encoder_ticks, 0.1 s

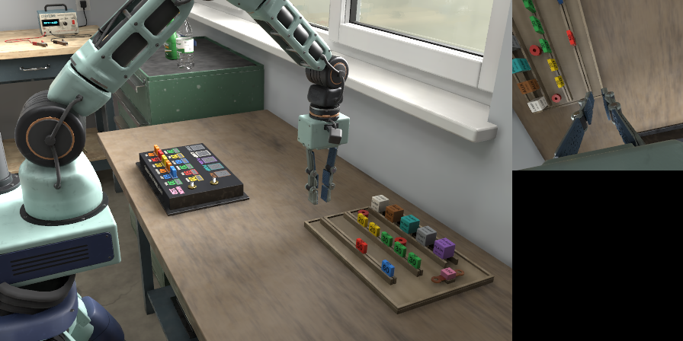R joints 9 41 15 92 -14 49 -78, 568 11 104, -1 -1 -100, -100 0 1, 21. Torso joints 370. Base. Camera -14 -897 645, 38 83 -41, 91 -42 0
2148,2519,2214,3096,1893,2601,1156,21,370,0,0,2048

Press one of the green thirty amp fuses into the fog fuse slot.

2187,2565,2210,3008,1888,2641,1103,21,370,0,0,2048
